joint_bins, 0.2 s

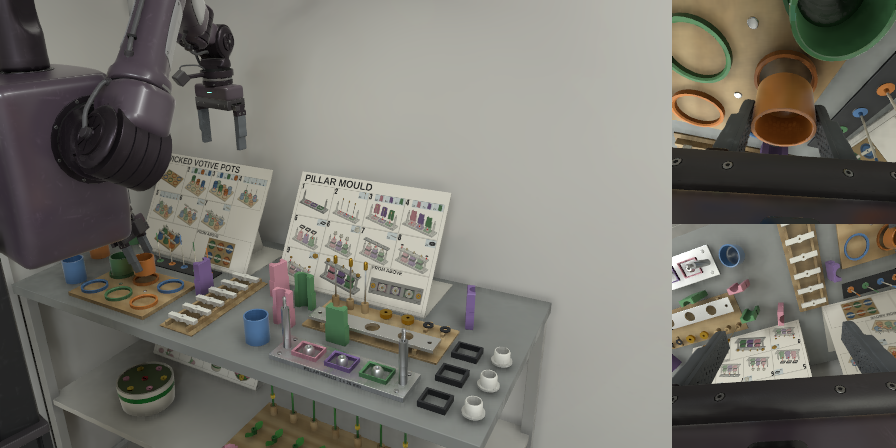R joints 148 -13 -135 84 -29 61 -161, 472 86 420, 0 0 -100, 0 100 0, 110. L joints 84 80 -124 98 -37 9 43, 401 380 65, 16 -32 -93, 89 45 0, 55. Torso joints 872. Base. Camera -325 -970 729, 69 63 -37, 67 -75 -3

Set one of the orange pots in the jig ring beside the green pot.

128 128 128 128 128 128 128 255 127 127 128 128 129 128 128 106 128 128 128 128
